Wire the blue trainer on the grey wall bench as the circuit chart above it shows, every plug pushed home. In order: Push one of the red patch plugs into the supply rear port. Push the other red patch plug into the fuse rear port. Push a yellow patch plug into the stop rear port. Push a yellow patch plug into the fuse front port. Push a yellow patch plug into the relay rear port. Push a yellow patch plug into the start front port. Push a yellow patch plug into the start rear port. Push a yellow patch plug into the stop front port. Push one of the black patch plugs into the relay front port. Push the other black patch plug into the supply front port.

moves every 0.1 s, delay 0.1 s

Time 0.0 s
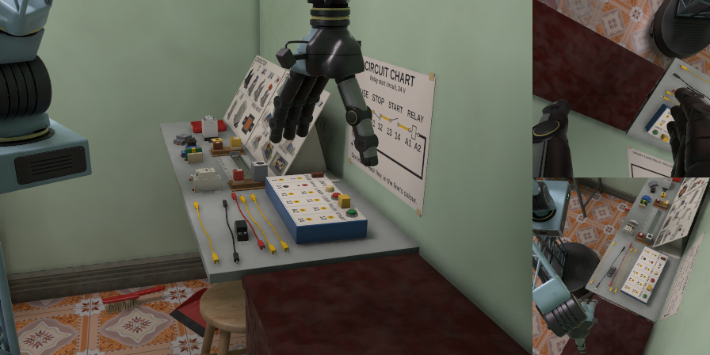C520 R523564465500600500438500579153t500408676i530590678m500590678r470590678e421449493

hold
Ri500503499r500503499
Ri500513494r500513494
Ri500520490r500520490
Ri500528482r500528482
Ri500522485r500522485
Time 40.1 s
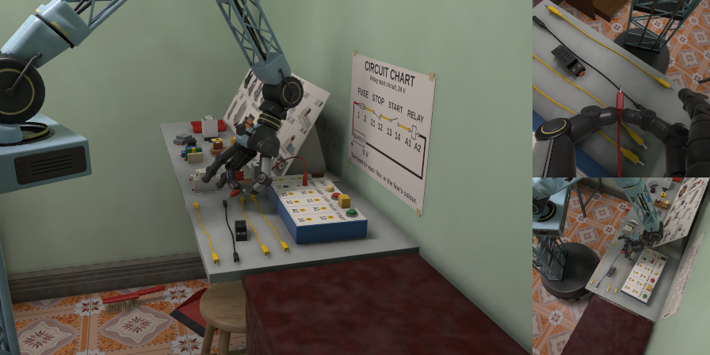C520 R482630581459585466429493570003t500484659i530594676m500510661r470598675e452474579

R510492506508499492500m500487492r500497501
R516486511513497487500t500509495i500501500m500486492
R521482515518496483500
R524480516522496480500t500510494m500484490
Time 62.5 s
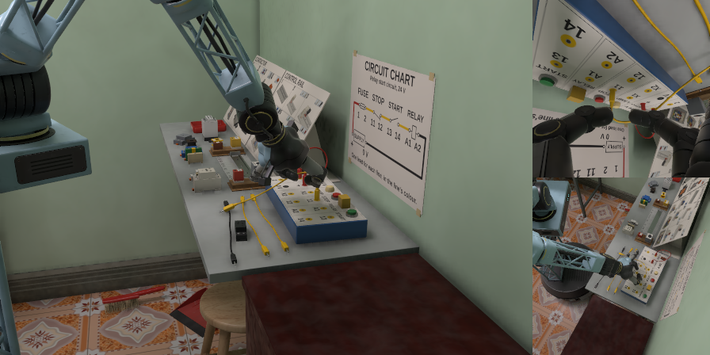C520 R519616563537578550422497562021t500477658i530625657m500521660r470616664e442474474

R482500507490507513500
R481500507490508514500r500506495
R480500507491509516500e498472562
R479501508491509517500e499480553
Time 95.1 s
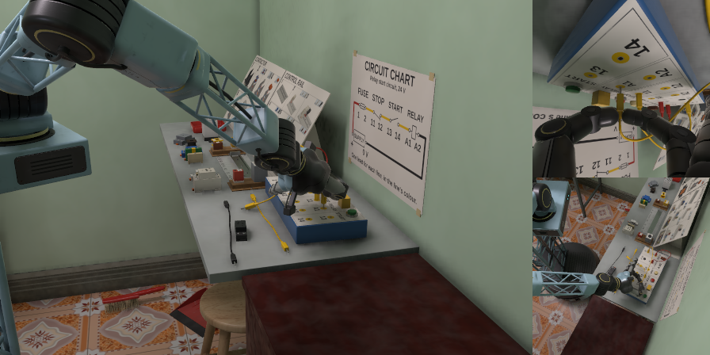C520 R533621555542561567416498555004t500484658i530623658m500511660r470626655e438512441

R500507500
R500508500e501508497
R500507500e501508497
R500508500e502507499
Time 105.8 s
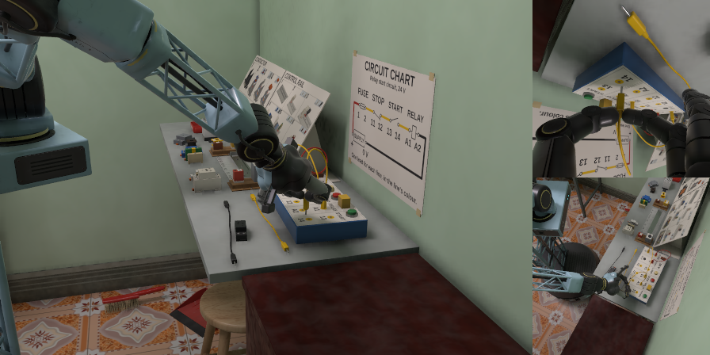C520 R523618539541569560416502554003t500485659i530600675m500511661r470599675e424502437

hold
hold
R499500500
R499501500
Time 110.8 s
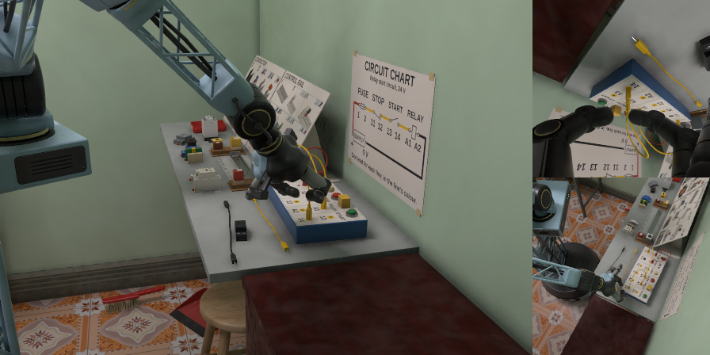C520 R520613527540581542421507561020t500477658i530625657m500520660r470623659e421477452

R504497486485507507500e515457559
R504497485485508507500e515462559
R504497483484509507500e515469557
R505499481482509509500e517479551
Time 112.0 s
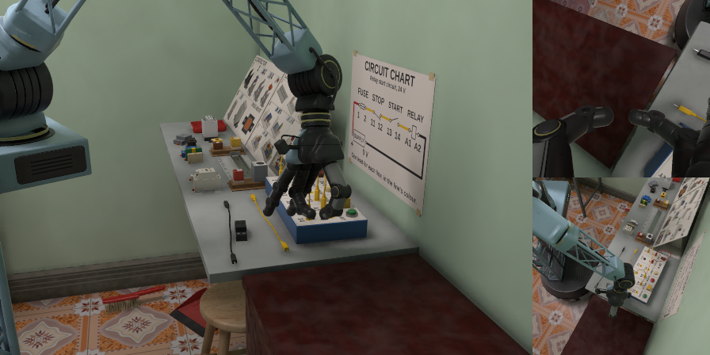C520 R525616498496591459442531576020t500477658i530625657m500520660r470623659e452470497

R502522493493503504500
R499516497
R499510499
R500504500
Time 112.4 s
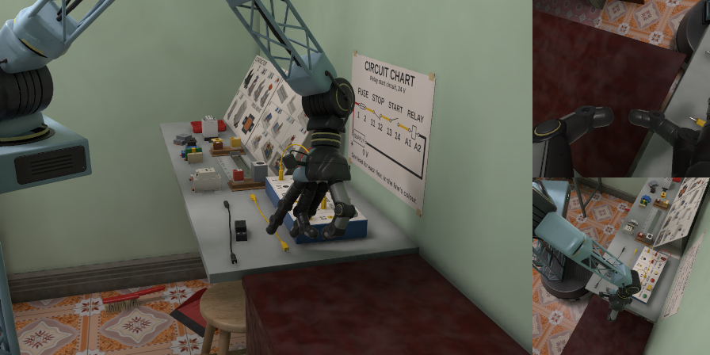C520 R525623496492589454443534575020t500477658i530625657m500520660r470623659e458476499

hold
hold
hold
R499505502
R499511503e505508497
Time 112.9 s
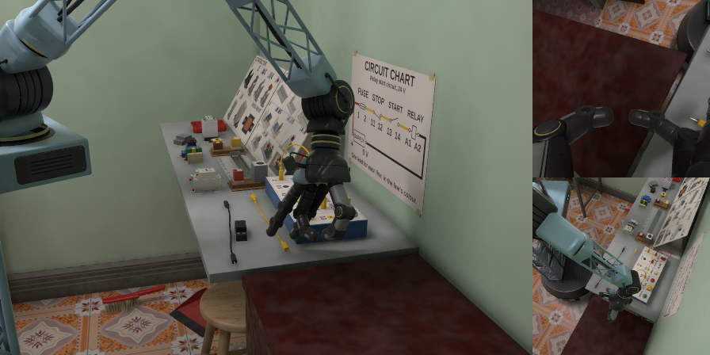C520 R525624496492588454443534575020t500477658i530625657m500520660r470623659e459477499

R499513504
R499511503
R499508503
R498507503
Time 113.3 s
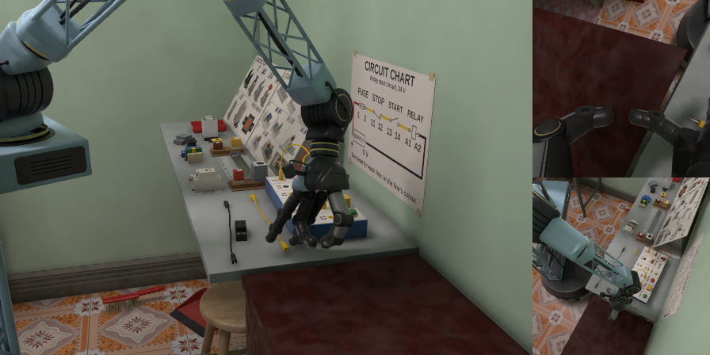C520 R525629497492588454443534575020t500477658i530625657m500520660r470623659e461480499

R496504502
R494501502
R489500501
R483500499
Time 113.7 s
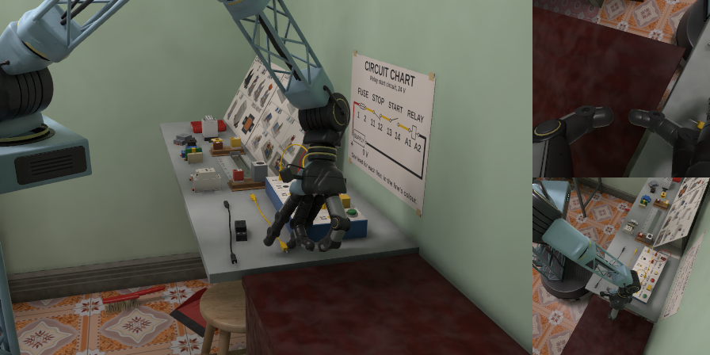C520 R523630498492588454443534575020t500477658i530625657m500520660r470623659e461479500

R479500497
R478499497
R478500498
R480500498e493493497
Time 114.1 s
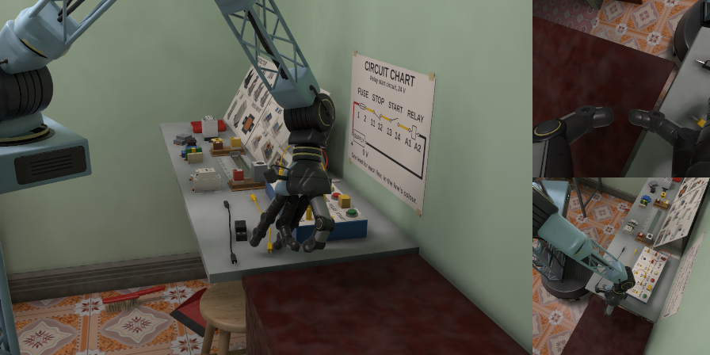C520 R514630497492588454443534575020t500477658i530625657m500520660r470623659e457475500

R479499498e493493496
R479500498
R483500500
R489499501
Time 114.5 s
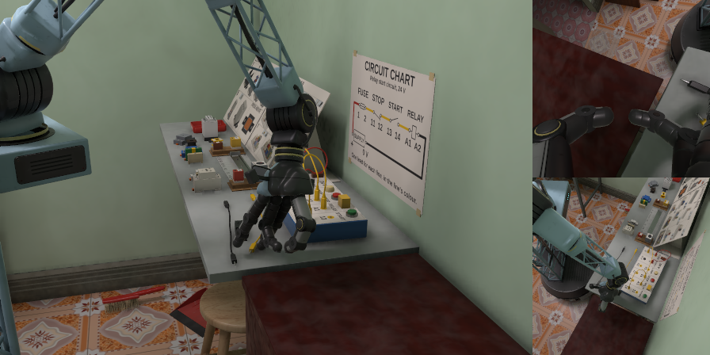C520 R505630497492588454443534575020t500477658i530625657m500520660r470623659e454472499

R494497500
R497494499
R500489500
R501484500
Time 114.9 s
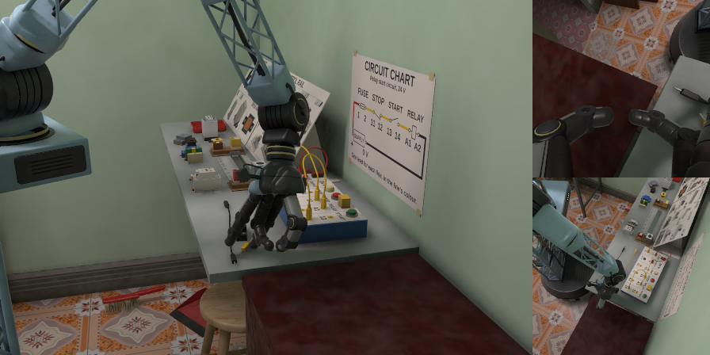C520 R503628497492589454443534575020t500477658i530625657m500520660r470623659e452469500

R501481500
R500482500
R500489500
hold
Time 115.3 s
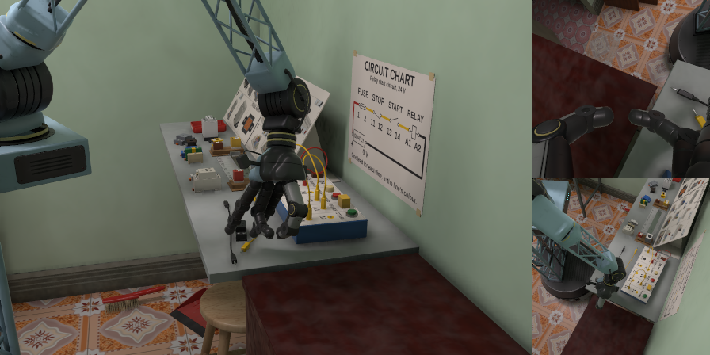C520 R504621497492589454443534575020t500477658i530625657m500520660r470623659e448465500

hold
R497500506501496503500
R494500514502491505500e499501497
R489500524503483509500
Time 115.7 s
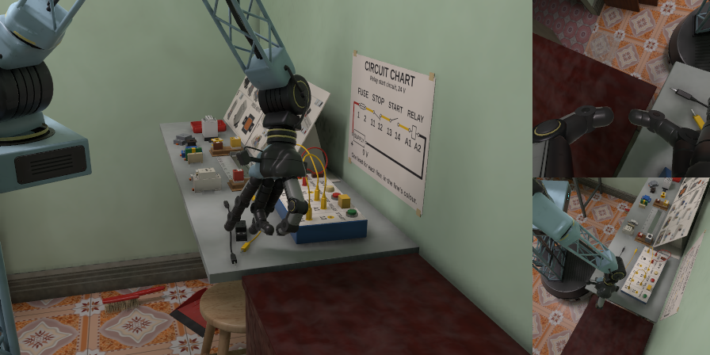C520 R503621499492589455439531573020t500477658i530625657m500520660r470623659e448465500

R485500532503477514500
R482500538502473517500
R482501540501472518500e511507509
R482503539499473517500e515510512
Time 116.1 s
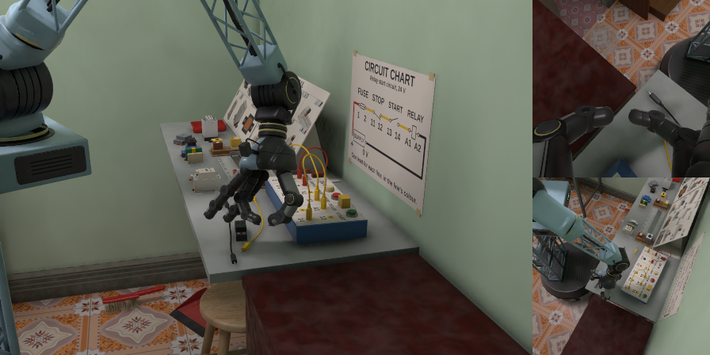C520 R496621513489588455413513547020t500477658i530625657m500520660r470623659e450466503

R483507536498476516500
R487518529498481512500
R491528521498487508500
R494531512498493505500
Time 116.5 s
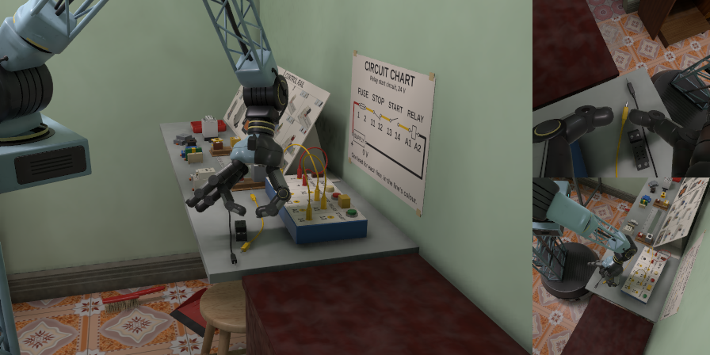C520 R490626526487585449401495516020t500477658i530625657m500520660r470623659e460474510

R498527507499497502500e520523505
R499518502
R499510500
hold
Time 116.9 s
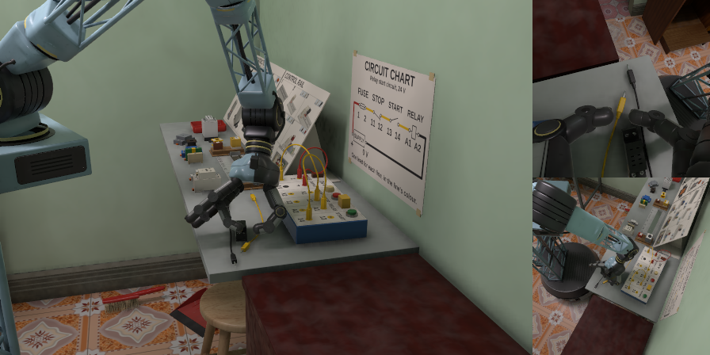C520 R489636529487583447401492511020t500477658i530625657m500520660r470623659e466481511

hold
hold
hold
R500500500
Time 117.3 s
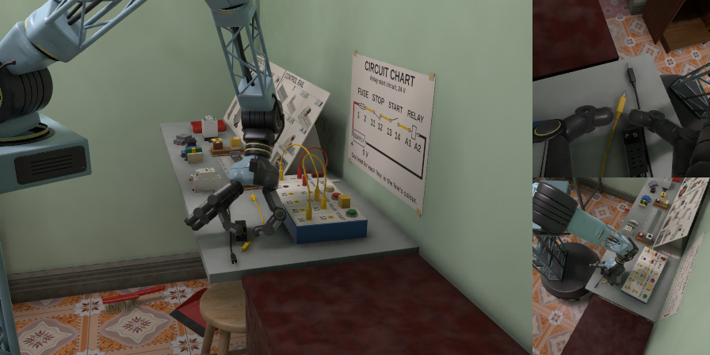C520 R489636529487584447401492511020t500477658i530625657m500520660r470623659e466481511

R500502500
R500504500
R501505500
R500505500
R500505500
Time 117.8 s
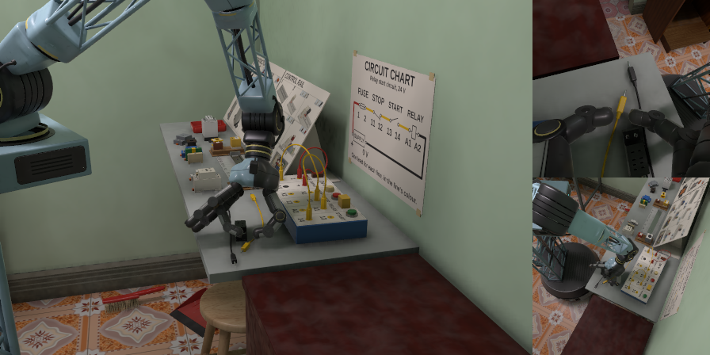C520 R489638529487584447401492512020t500477658i530625657m500520660r470623659e467483512

R500506500
R500506500
R500505500
R500503500
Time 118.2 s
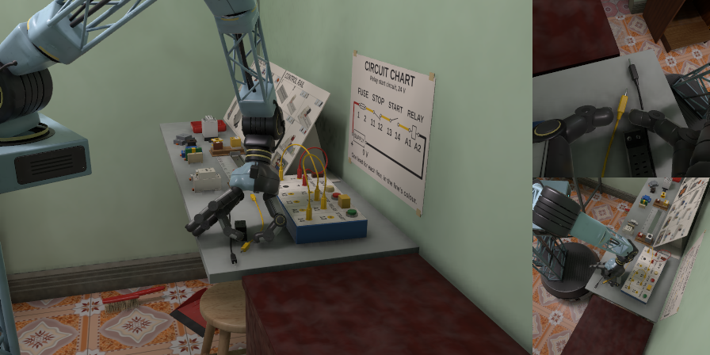C520 R489641529487584447401492511020t500477658i530625657m500520660r470623659e468485512

R500503500
R500503500
R500502500r500502498
R500502500r500502498
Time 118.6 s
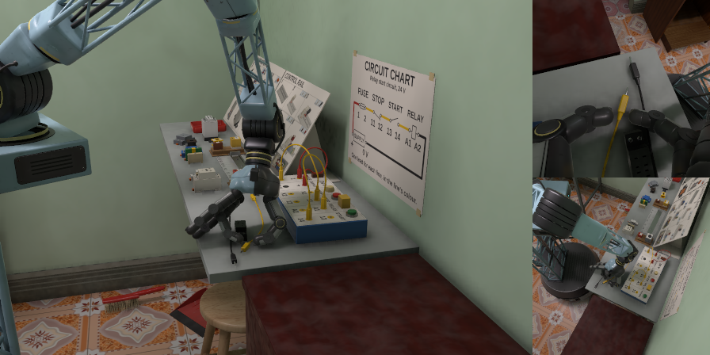C520 R489642529487584447401492511020t500477658i530625657m500520660r470623658e469485512

R499503500
R500500500500500500500r500502497
hold
hold
Rr500504496
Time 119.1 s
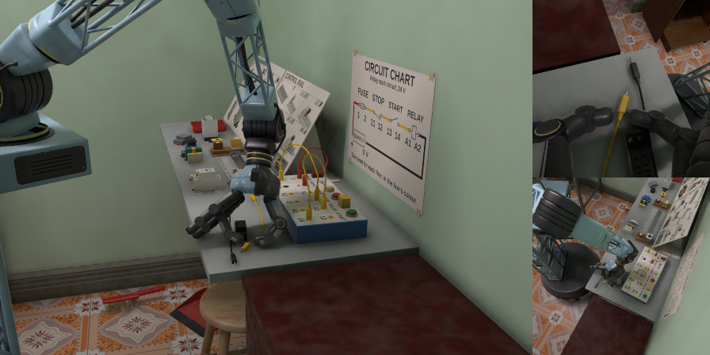C520 R489642529486584447401491511020t500477658i530625657m500520660r470623659e469485512

R500500500r500504495
hold
Rt500502500m500498500r500503497
Rt500505500m500495500r500502498
hold
Rt500504500m500495500
Rt500503500m500495500
Rt500503500m500495500
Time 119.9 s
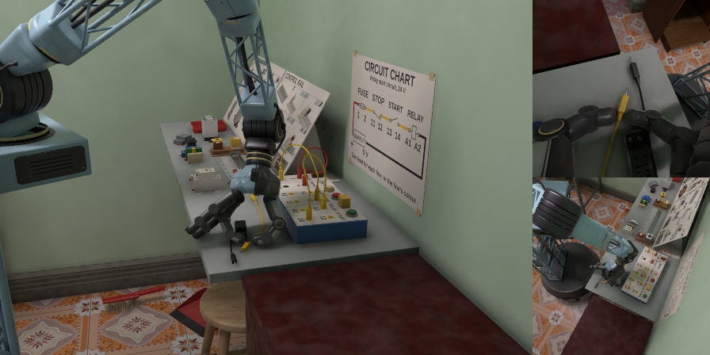C520 R489642529486584447401491511010t500482658i530625657m500515660r470622659e469485512

Rt500504500m500495500
Rt500504500m500495500
Rt500500499m500499499
Rt500504496i500496503m500491494r500500499
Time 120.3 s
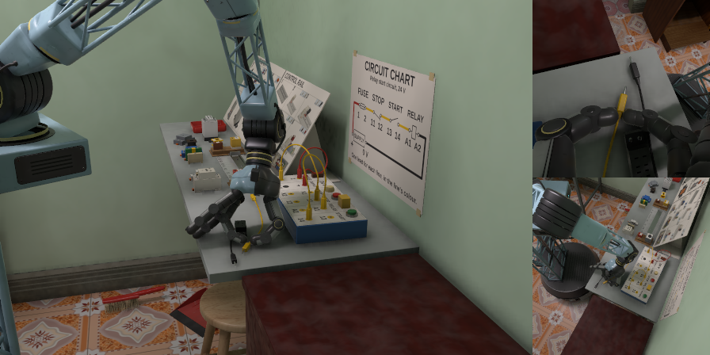C520 R489642529486584447401491511005t500484659i530625657m500512661r470622659e469485512

Rt500509493i500493506m500483488r500497503
Rt500513491i500493506m500479486r500493506
R500500500t500513492i500492506r500490508
R500497500t500514492i500492506m500479487
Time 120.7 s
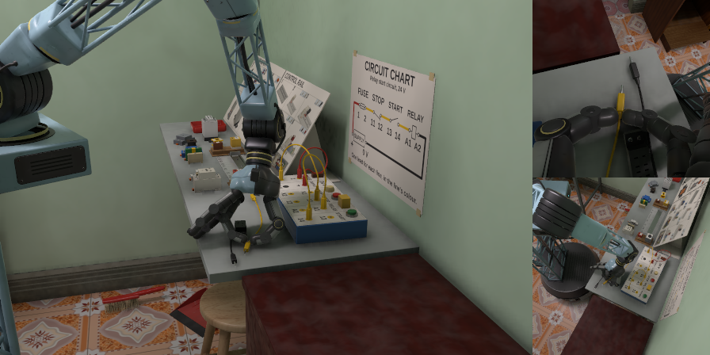C520 R489642529486584447401491511004t500484658i530618662m500511659r470621660e469485512

R500494500i500492506r500490508
R500491500i500492505r500491507
R500488500t500514491i500492505r500493505
R500485500t500513492i500492505m500481489
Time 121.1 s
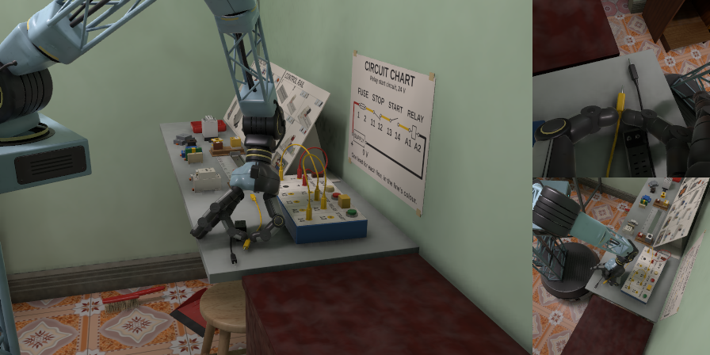C520 R489639529487584447401491511004t500484658i530609669m500511660r470611668e467482512

R499483500t500509494i500492505m500487492r500496502
R499483500t500507496i500492504m500490495r500497502
R500486500i500493503r500497502
Rr500496502
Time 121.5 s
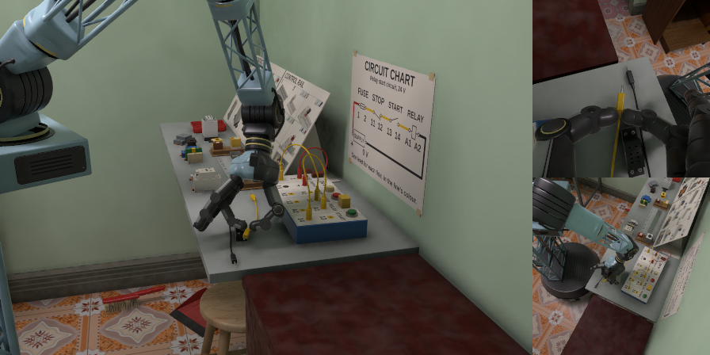C520 R489632529487584447401492511004t500484658i530599674m500510660r470607671e462477512

R500498500i500496502r500499501
hold
Ri500498501r500499500
Ri500511494r500505496
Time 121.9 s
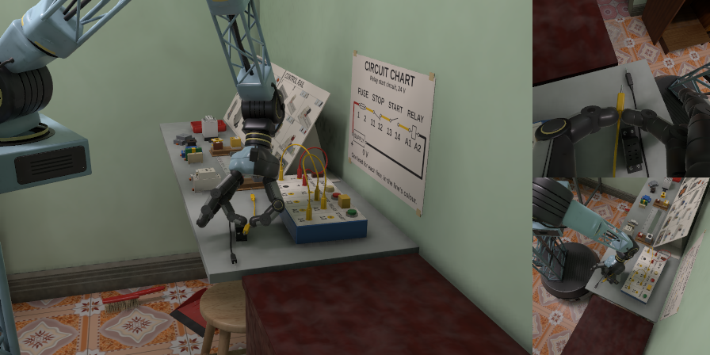C520 R489630529487584447401492511004t500484659i530595676m500510660r470605672e462476512

Ri500513493r500508494
Ri500513493r500513491
Ri500513492r500512491
Ri500513491r500512491
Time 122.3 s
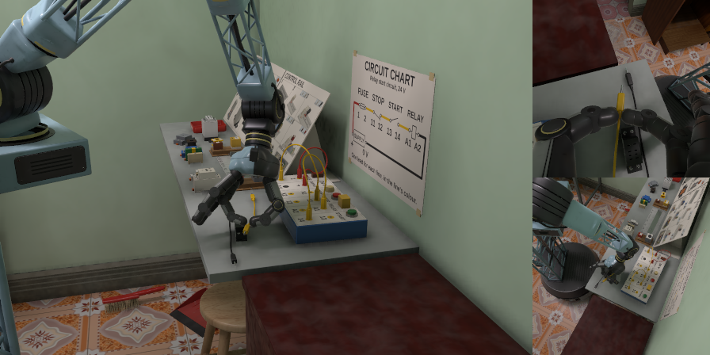C520 R489631529487584447401491511004t500484659i530609669m500510660r470615665e462476512

Ri500512491r500511491
Ri500512491
hold
hold
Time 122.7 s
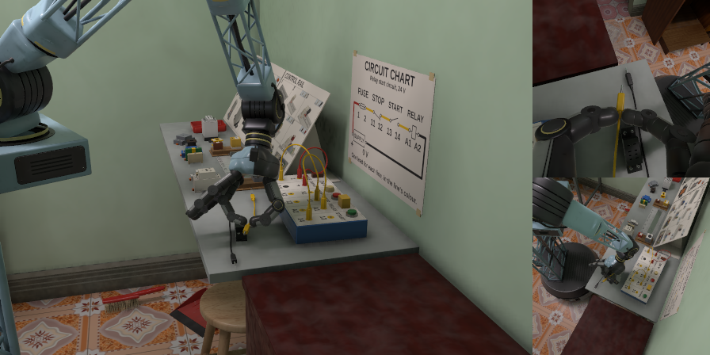C520 R489631529487584447401491511004t500484659i530625657m500510660r470626656e462476512

hold
R496490496504501499500e487489487
R493478492508503498500e473476477
R490470488511504497500e461467472
R489468489512504497500e454465472
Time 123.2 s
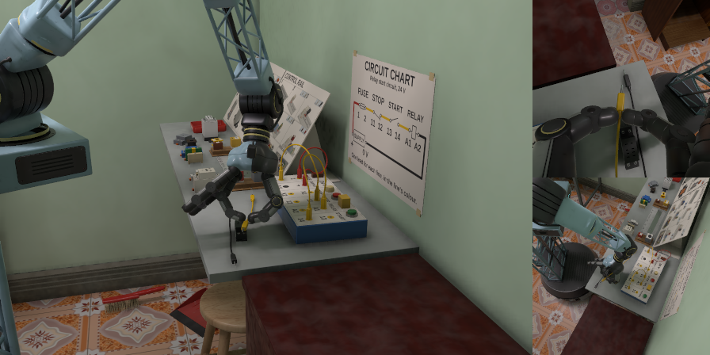C520 R487625527487588454401493513004t500484659i530625657m500511660r470626656e452468505

R488467489513504498500
R492467489515505497500e446465480
R499468489519507495500e444465488
R506472492521508494500e448471491
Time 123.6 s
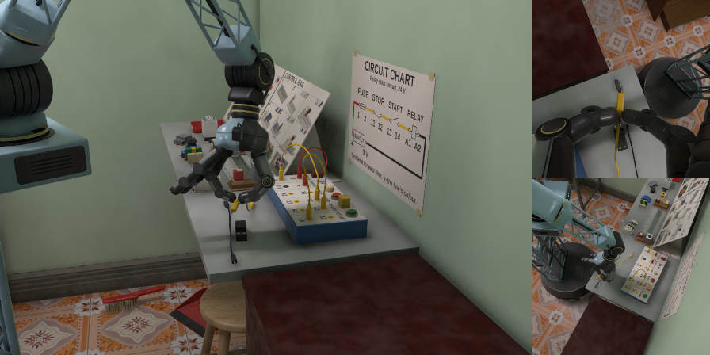C520 R483611523490596473402495519003t500484658i530625657m500511660r470626656e430453497

R519484497523508493500e467489481
R532496501524508492500
R539503503524508491500
R539505504524509490500
